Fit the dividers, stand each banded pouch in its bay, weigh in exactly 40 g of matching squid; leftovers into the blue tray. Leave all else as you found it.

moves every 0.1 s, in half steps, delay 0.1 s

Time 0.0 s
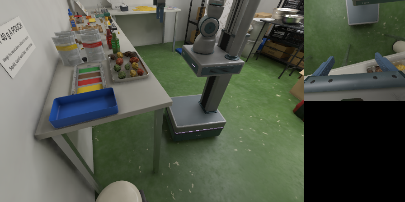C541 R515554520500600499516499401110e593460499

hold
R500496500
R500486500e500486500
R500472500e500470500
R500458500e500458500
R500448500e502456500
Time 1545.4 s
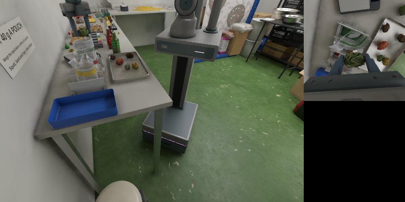C541 R418552430500600500568500574054e482451474

hold
hold
hold
hold
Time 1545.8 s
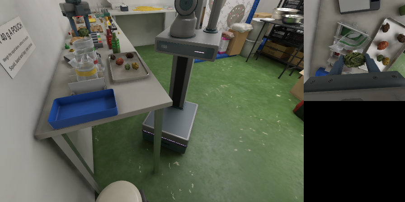C541 R418552430500600500568500574054e482451474

hold
hold
hold
R479514518500494500500
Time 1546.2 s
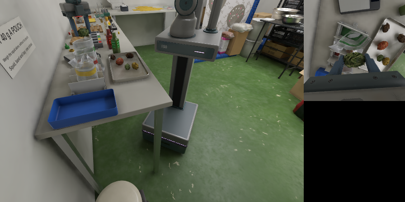C541 R418552430500600500568500574054e482451474

R463532536500488500500
R461552536500490500500
R478564520500494500500
R492570506e467536505
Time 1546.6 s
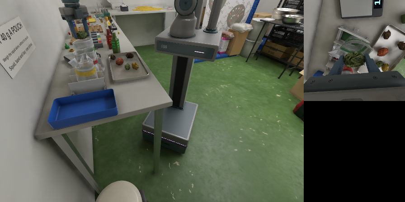C541 R413558436500600500564500577054e477456477

R498572501
R498568501
R500560500501500502505
R499538498
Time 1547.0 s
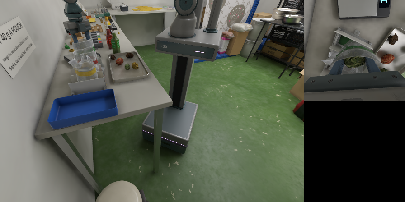C541 R411572437500600500563500578054e471463477

hold
hold
hold
hold
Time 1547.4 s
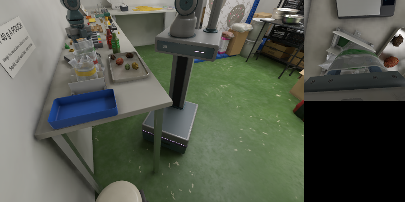C541 R411577436500600500563500578059e469465476

hold
hold
hold
hold
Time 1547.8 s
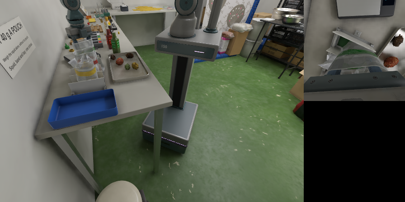C541 R411577436500600500563500578059e469465476

hold
hold
hold
hold
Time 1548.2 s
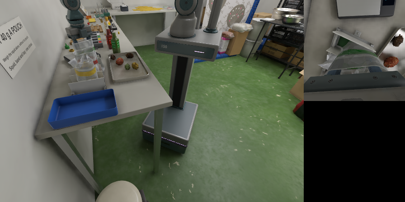C541 R411577436500600500563500578059e469465476

hold
hold
hold
hold
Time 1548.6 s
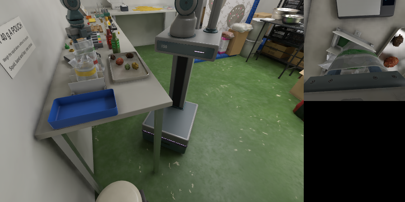C541 R411577436500600500563500578059e469465476

hold
hold
hold
hold
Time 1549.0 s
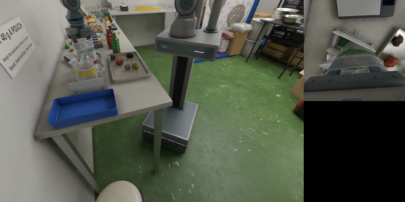C541 R411577436500600500563500578059e469465476

hold
hold
hold
hold
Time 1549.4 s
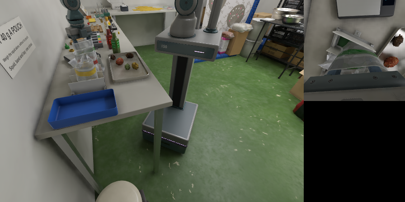C541 R411577436500600500563500578059e469465476

hold
hold
hold
hold
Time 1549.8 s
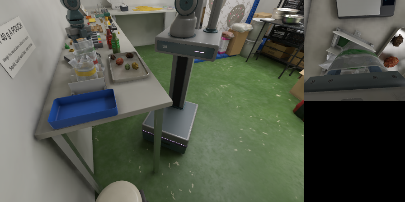C541 R411577436500600500563500578059e469465476

hold
hold
hold
hold
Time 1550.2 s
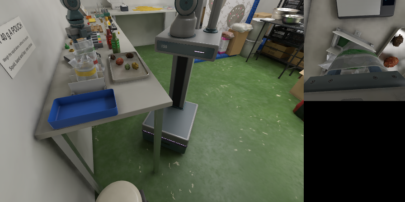C541 R411577436500600500563500578059e469465476

hold
hold
hold
hold
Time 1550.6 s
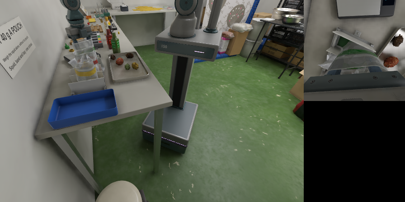C541 R411577436500600500563500578059e469465476

hold
hold
hold
hold
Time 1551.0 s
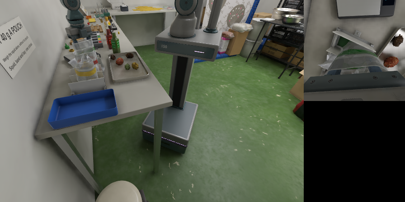C541 R411577436500600500563500578059e469465476

hold
hold
hold
hold
